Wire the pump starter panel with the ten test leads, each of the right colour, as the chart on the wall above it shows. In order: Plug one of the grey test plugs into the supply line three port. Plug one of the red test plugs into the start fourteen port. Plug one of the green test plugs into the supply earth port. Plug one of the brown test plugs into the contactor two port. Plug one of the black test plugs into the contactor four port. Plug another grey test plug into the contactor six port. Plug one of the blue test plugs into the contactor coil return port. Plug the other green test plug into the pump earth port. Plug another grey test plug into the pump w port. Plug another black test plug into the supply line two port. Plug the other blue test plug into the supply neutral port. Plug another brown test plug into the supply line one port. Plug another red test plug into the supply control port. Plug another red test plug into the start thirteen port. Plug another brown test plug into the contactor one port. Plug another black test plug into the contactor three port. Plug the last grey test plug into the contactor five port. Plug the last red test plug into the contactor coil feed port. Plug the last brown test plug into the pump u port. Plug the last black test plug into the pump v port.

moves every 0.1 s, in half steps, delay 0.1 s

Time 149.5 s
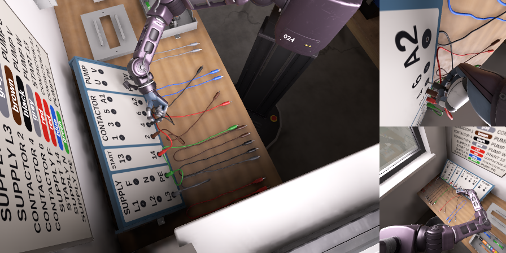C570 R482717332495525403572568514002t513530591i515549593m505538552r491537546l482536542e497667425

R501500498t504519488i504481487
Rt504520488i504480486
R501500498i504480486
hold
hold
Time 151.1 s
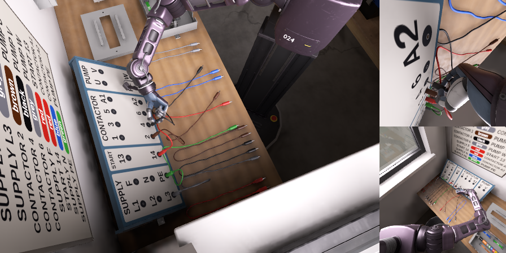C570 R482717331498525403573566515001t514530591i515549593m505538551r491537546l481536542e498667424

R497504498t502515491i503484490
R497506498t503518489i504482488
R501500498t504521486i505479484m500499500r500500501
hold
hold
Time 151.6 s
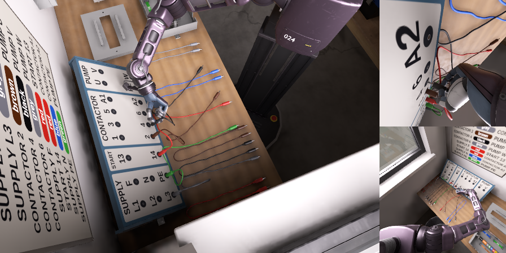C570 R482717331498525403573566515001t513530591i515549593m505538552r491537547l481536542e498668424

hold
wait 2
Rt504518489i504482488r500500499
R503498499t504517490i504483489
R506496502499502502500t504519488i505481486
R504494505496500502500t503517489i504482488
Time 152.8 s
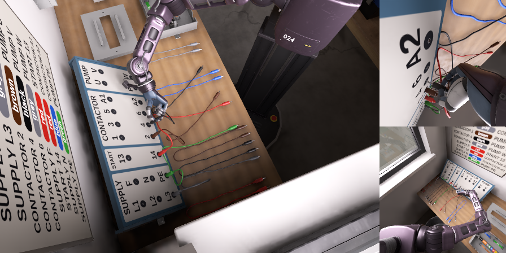C570 R482716333498521402571569513001t514530591i515549593m505538552r491537546l481536543e498667426

R499502497
R499502497
R498502499
R498502499
R498504499
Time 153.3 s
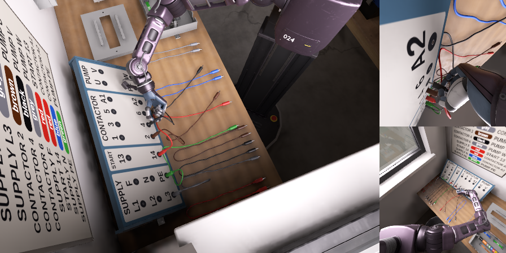C570 R481717332498521402571569513001t514530591i515549593m505538552r491537546l481536543e498668425

R497504498
R497504498t503517490i503483489
R501500498t504519488i504481486
Rt505521486i505479484
hold
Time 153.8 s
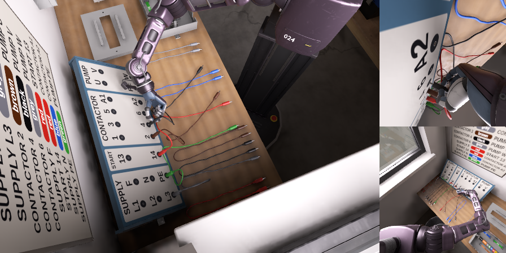C570 R481717332498521402571569513001t513530591i515549593m505538552r491537546l481536543e498668425

hold
hold
hold
R498504496509506501500t504522485i505478483
R496508495516514501500t505526481i506475479
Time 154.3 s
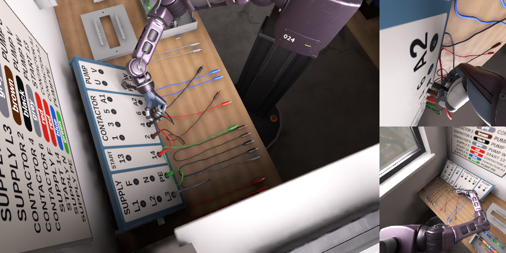C570 R481717332498521402571569513001t513530591i515549593m505538552r491537546l481536543e498668425

R491508492518514502500t506528477i507473475
R487508491511510502500
R484508492506506502500
R481512492t508526479
R478512490504502501500
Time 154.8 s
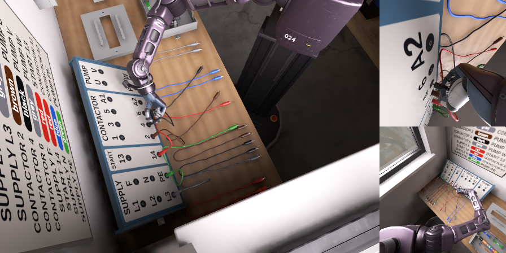C570 R479718332490531405572568514000t510533590i515551593m505538552r491537546l481536543e497666424

R474514488
R473514490503504502500
R473514490
hold
hold
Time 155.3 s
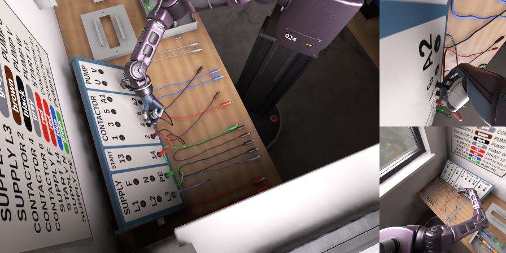C570 R477719331489533406572568515000t510535588i514554592m505538552r491537546l481536543e497668421

R498506496499500502500
R511502502496498502500
R513502502
R511502502497496501500
R507502500500498500500
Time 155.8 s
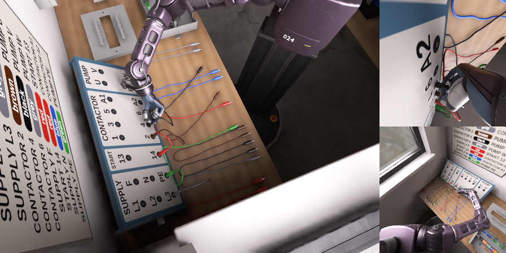C570 R477719331489531405572568514000t511534589i515553592m505538552r491537546l481536543e497667423

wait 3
R503498499
hold
hold
R503500499
R504500501t507523481i506472479m500500501r500500501l500499500
R507500500t505513491i504479488m500499503r500499503l501498502
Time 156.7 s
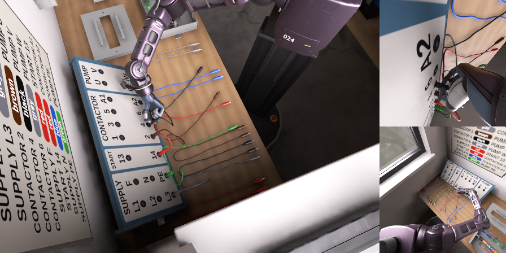C570 R477719331490531405572568515000t512534590i515553592m505538552r491537546l481536543e497667423

R509500501t503498499i501494497m500498506r500497504l501498505
R507500500t502491501i499503499m500500505r500498507
Rt502491501i499506499m500500505
Rt502492501i499506500m500501505
Rt501496500m500500504r500500502l500500501
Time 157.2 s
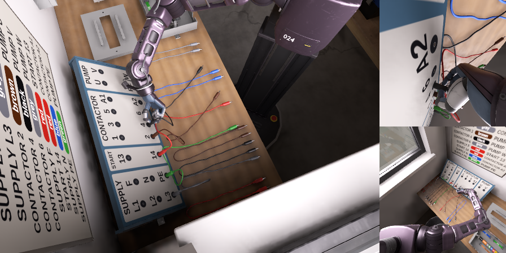C570 R478719331490531405572568515007t514526590i515553591m505537559r491534553l482533547e497667423

Rt500500499i500500501l500500501
Rt499501500i500499500l500500501
R503498499l500500501
R504498501
R504496501
R505496503l501500501
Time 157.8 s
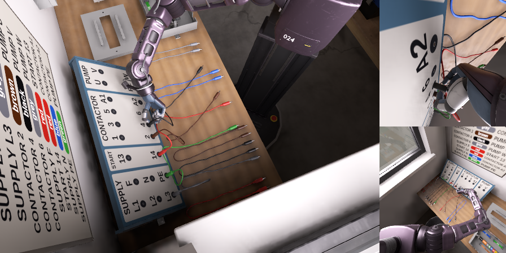C570 R478719331490531405572568515011t514523591i514556592m505536562r492534555l481533549e497667424

R508492510
R517480521
R536458533l500499500
R549446542502504497500
R551448546512514489500
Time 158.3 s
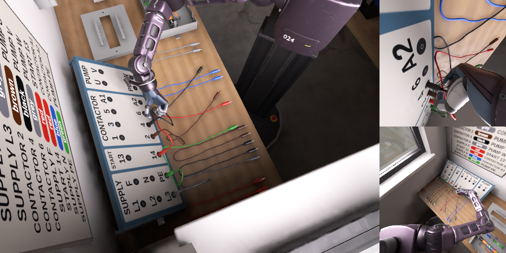C570 R483713336489531406572568514011t514523591i514556592m505536563r492534555l482533550e496657432

R541462546522524481500
R530478541529534474500
R520492539534540470500
R515498539534542470500
R516502542536542471500
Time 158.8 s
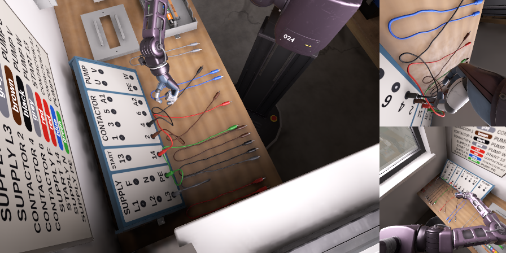C570 R490707347476551417584553508011t514523591i514556592m505536563r492534555l482532550e495643437

R518502545536544471500
R518502548534544470500
R517504550534546470500
R518504553533546472500
R519506555533546472500
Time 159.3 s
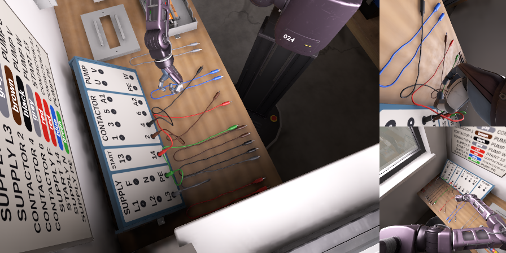C570 R493709359466579448594531486011t514523591i514556592m505536563r492534555l482532550e495634439

R520506557532546473500
R520506557532546473500
R521506559530546472500
R521506562530548472500
R522506565530548472500
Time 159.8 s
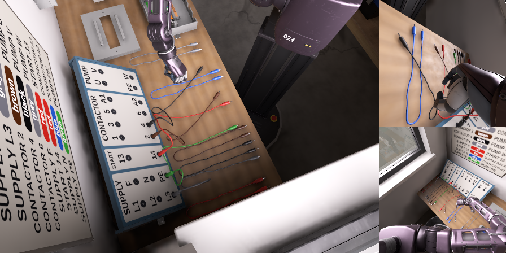C570 R498711375474595485588517456011t514523591i514556592m505536563r492534555l482532550e497624440

R521508566529548471500
R521508566528548473500
R521510569528548473500
R523510570529546471500
R523512570527546470500
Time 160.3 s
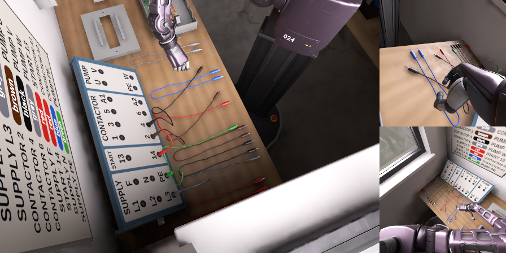C570 R504713393498599515566513426011t514523591i514556592m505536563r492534555l482532550e499616441

R524514573526546472500
R525516574526548472500
R525522571523544472500
R523532563521538476500
R517536550515528481500
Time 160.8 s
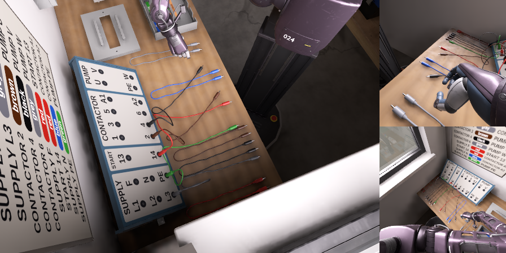C570 R511718414534589531533519408011t514523591i514556592m505536563r492534555l482532550e501616444

R510522528509514489500
hold
hold
hold
hold
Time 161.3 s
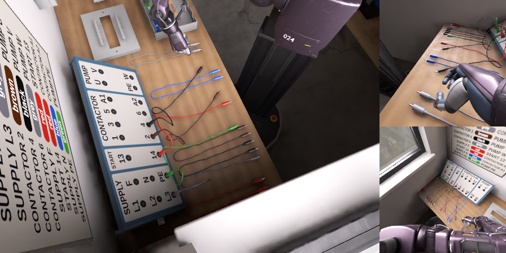C570 R513721419543584532526522406011t514523591i514556592m505536563r492534555l482532550e500618444

R501500498
R508508503500498500500
R526532515500492500500
R538552525500488500500
R540558526500490500500
R528550519
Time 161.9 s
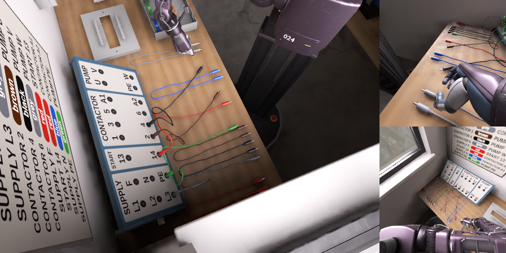C570 R517727422542584534530522407011t514523591i514556592m505536563r492534555l482532550e499623444

R517542511
R509532504t500501499i500498499
R504518501t501506498i501494498m500500498r500500499l500501499
R501506498t500502499i500498499m500500499r501500500l501500500
Rt501507498i501494498m500500498r500500498l501500499
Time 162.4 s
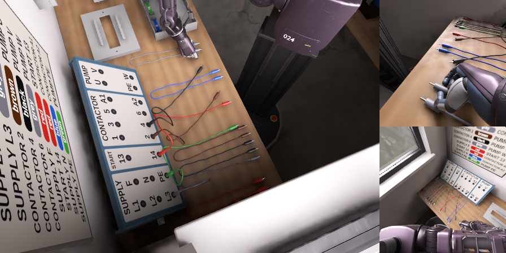C570 R521737425541584534532522408008t514525590i515554591m505536562r492534555l482533549e498631444

Rt500500501i500501501m500500501r500500501l500500501
Rt500501500i500498500m500500501r499500500
R501500498t501504498i501495498m500500499r500500498l500501499
Rt500503499i500496499m500500497
Rl501500498
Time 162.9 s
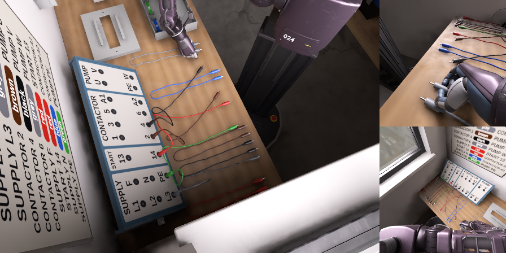C570 R521737425541584534532522408002t515528589i515550590m505536561r491534555l482533550e498631444

Rm500500497r500500498l501500498
Rt500504499i501495499m500500497r500500498
Rt501508497i502492497r500500498l500500498
Rt501512494i502489494m500500497r500500498l500500498
Rt501514493i502488493r500500498
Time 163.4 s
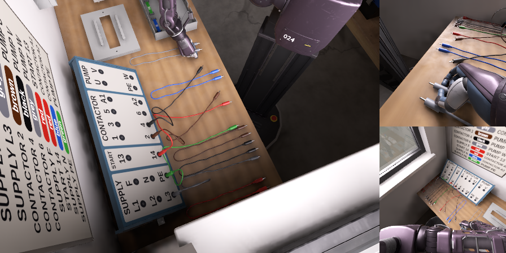C570 R521737425541584534532522408002t515528590i516549591m505536556r492534551l482534546e498631444

Rt501512494i502489494m500500498r500500498l500500498
Rm500501498r500501498
Rt501511494i501490494l500501498
hold
Rt502512494i500489493r499501499
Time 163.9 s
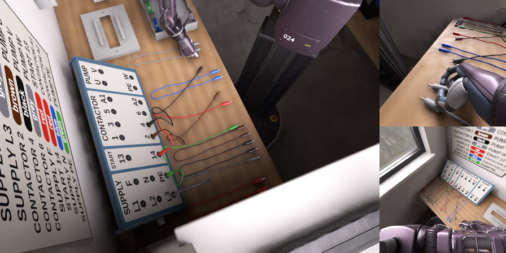C570 R521737425541584534532522408002t514529590i518549591m506537553r492534548l482534544e498631444

Rt502511494i502490494
Rl500501500
Rr500501499
R501498498
R501474498501496503500
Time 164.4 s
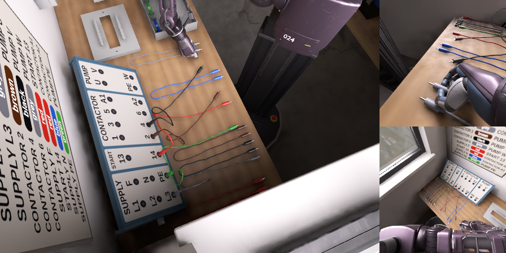C570 R521737425541584534532522408002t515529590i516549591m505537553r491535547l482535543e498631444

R499448497499492504500
R493436493499478512500
R487442487500460522500
R479452481500448526500e504442479
R476462479498444528500
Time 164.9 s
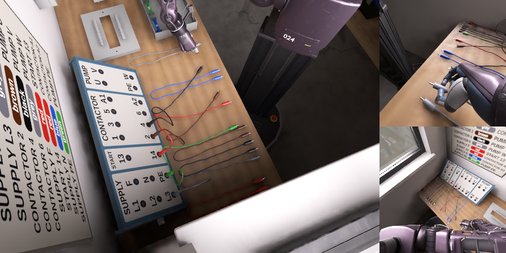C570 R519726424528587539543525413002t515529590i516549591m505537553r491536547l482535543e499619443

R474470478498444525500
R472476477497442522500
R472478474497442519500
R472480474497442519500
R473482472495440518500
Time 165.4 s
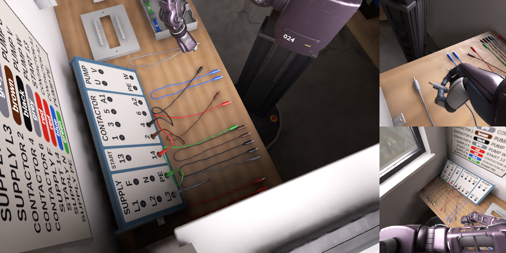C570 R511719419489590542574536442002t515529590i516549591m505537553r491536547l482535543e499609434

R473486472495440516500
R472486470494440513500
R470486468493440510500
R470488466493440507500
R469488463489440505500
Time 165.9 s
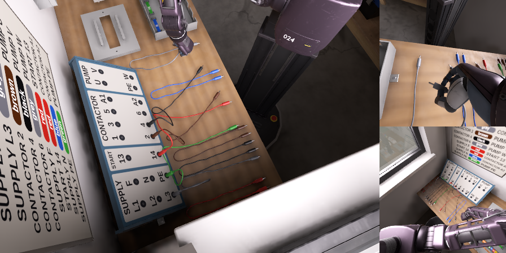C570 R502715411460589523588544483002t515529590i516549591m505537553r491536547l482535543e498604426

R469488460486440503500
R469488456486440500500
R469488453482442498500
R468488447477442495500
R468488443472446491500
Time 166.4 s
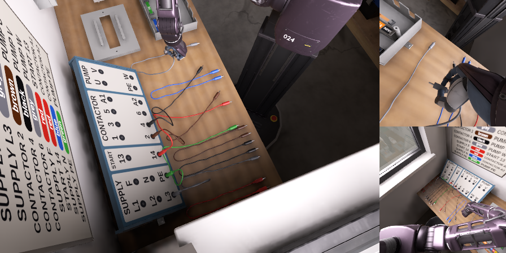C570 R494712400455589491586546524002t515529590i516549591m505537553r491536547l482535543e499605428

R470490440467448488500
R474492435462454489500t502512494i502489493
R476492431456458487500
R479494426450466489500t502515492i503487491
R482496426447470489500t502517490i504485490
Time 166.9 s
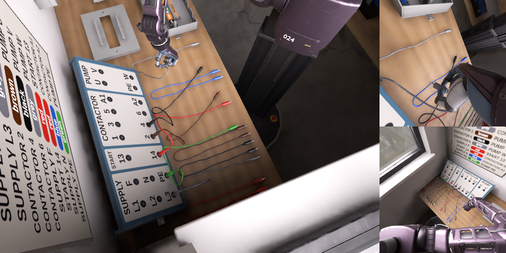C570 R486709381479581445575550544002t516528590i515549591m505537553r491536547l482535543e497619439

R488498425445476492500t502519488i504483488
R490500424441482495500t503521485i505481485
R492504421441488499500t503523483i505479483
R493508416441490502500t503521486i505481486
R491516412448494502500t503523483i505479483
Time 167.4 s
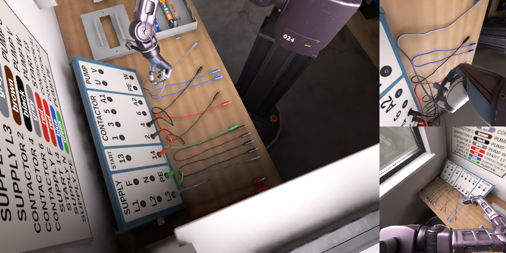C570 R484708363494550414572562531002t516529590i515549591m505537553r491536547l482535543e496632441

R486524412457496503500
R479534431474498502500
R474536452489500502500
R480526475
R492510490
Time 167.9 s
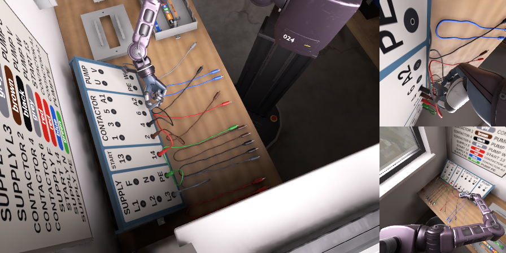C570 R479715344497522403570570513002t516529590i515549591m505537553r491536547l482535543e495654432

Rt502520486i504481486
Rt501515490i503485490m500501498r500501499l500500499
Rt500511493i502489493
Rt501510494i502490494m500500499
Rm500500501
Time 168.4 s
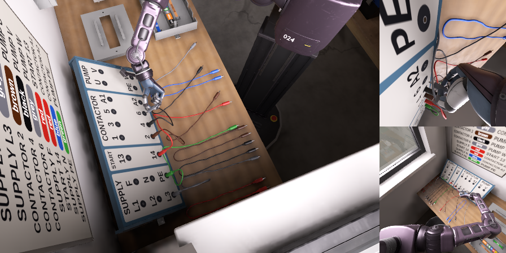C570 R478715344496522403570570513002t515529590i516549591m505538551r492537546l481535542e495655432

R502498501
hold
hold
hold
hold
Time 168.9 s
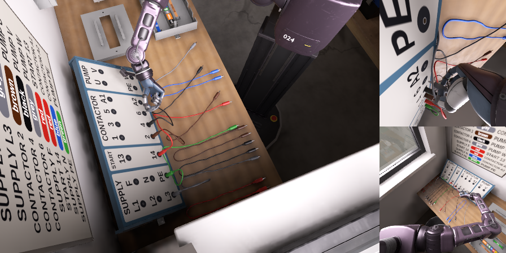C570 R478715344496522403570570513002t515529590i517549591m505538552r492537546l481535542e495654432

hold
R501500498501500498500
R497502498503502495500
R495504497508502491500
R495506497
R498504496502500497500
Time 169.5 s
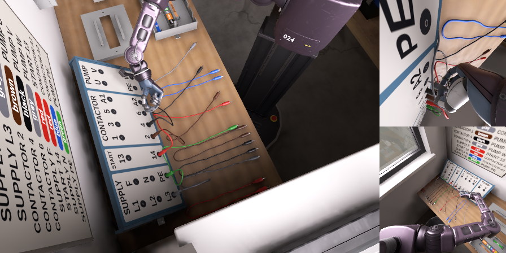C570 R477716343496526403573567515002t515529590i517549591m505538552r492537546l481535542e495656430

R497504498
R498502499
R498502499t502511494i501489492r500500501l500500501
R497504498t501510495i500489493
R498504496t502510495
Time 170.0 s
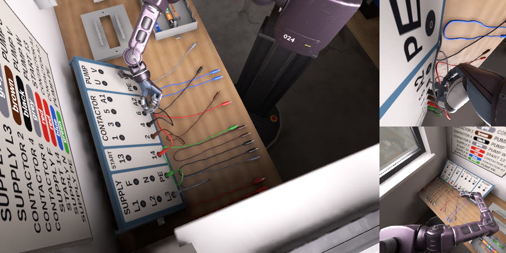C570 R476717343497526403573566515002t515529590i515549591m505538552r492537546l481535542e495657430

R503498499t502513493i503488492
R503498499t502514493i503487492
hold
hold
Ri503487491
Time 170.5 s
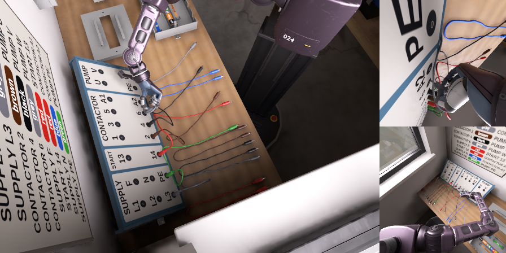C570 R476717343496526403573566515002t515529590i515549591m505538552r492537547l481535543e495657430

hold
Rt501511494i502489493
R504496501t501510495i502490494
R504494501t502511494i501488492
R507496497497500505500t502510495i498489493
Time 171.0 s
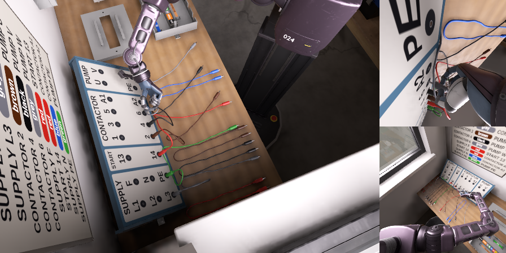C570 R477717343496526403573566515002t515529590i517549591m505538552r492537547l481535543e495657430

R507498493491498511500i501490493
R506500492490496512500l501500500
R502500494
R499502494
R498502496
